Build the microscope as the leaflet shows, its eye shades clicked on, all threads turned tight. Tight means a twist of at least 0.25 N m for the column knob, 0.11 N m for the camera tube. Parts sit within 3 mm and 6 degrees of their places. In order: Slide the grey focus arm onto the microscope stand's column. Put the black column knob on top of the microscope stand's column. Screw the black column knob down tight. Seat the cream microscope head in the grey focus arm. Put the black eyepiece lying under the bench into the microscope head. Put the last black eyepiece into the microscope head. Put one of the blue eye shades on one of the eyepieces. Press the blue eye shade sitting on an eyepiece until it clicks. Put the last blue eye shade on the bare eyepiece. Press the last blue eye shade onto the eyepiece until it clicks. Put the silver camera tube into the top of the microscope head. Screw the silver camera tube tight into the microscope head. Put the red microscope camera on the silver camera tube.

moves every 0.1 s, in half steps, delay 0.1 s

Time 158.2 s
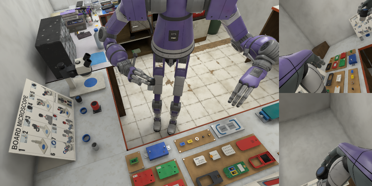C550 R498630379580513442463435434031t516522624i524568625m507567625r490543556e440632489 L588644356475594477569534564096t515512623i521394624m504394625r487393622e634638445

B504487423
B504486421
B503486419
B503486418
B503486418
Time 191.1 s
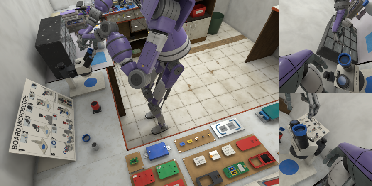C550 R396654494479594473442466426053t515513625i524580626m506581625r490540566e456591584 L414635439456587476579524444068t515495625i524412625m506412626r490460566e493637385

L484536400502496488500
L488546398500496490500
L494552402500496492500
L496554404500496494500
L496554406500496494500
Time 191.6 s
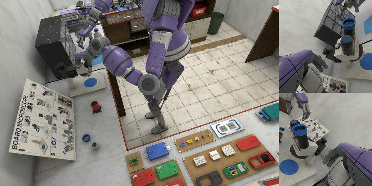C550 R396654494479594473442466426053t515513625i524580626m506581625r490540566e456591584 L412647412466591475583517447068t515495625i524412625m506412626r490460566e507631371

L496554404500498492500
L496556402500498492500
L496554406500496494500
L496556404500496494500
L496554404500496492500
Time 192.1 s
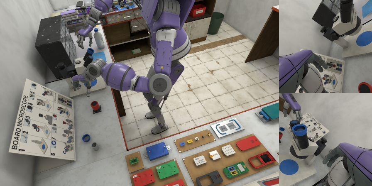C550 R396654494479594473442466426053t515513625i524580626m506581625r490540566e456591584 L411661386473593475586512450068t515495625i524412625m506412626r490460566e515624363

L494556402500496492500
L494554404500498494500
L496554406500498494500
L496552406500498494500
L496554406500496492500
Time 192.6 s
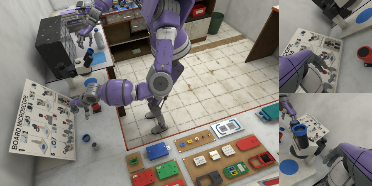C550 R396654494479594474442466426053t515513625i524580626m506581625r490540566e456591584 L410676360480595475587506452068t515495625i524412625m506412626r490460566e512621362

L496550414500496494500
L497540430500498496500
R500500500 L499528452498500496500
L498512478498500498500
hold
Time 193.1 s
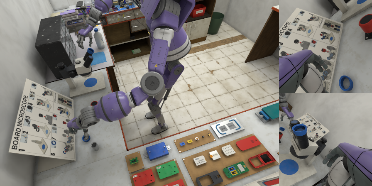C550 R395654494479594474442466426053t515513625i524580626m506581625r490540566e456591584 L410687341484596475588502453068t515495625i524412625m506412626r490460566e504622364

L500500500
hold
L504510504t500496500i500505500m500505500
L508528514
L510548520t500496500i500505500m500505500
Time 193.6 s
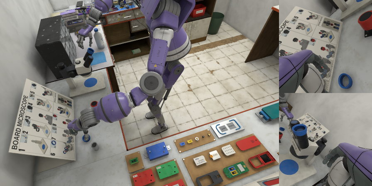C550 R395654494479594473442466426053t515513625i524580626m506581625r490540566e456591584 L411689343484596475588502453062t515492625i524415625m506416626r490460566e505623365

L508562518t500496500i500505500m500505500
L506560510i500505500m500505500
L502550506t500496500i500505500m500505500
L500530502t500496500i500505500m500505500
L500514500t500496500i500505500m500506500
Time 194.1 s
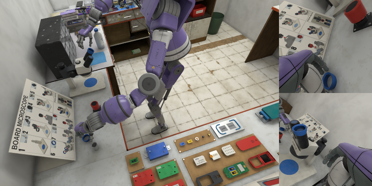C550 R395654494479594474442466426053t515513625i524580626m506581625r490540566e456591584 L412703345484596475588502453050t515487625i524422625m506423626r490460566e502628370

Lt500496500i500505500m500505500
Lt500496500i500505500m500506500
Lt500495500i500505500m500506500
Lt500495500i500505500m501506500
Lt500500499i500506500m501501500
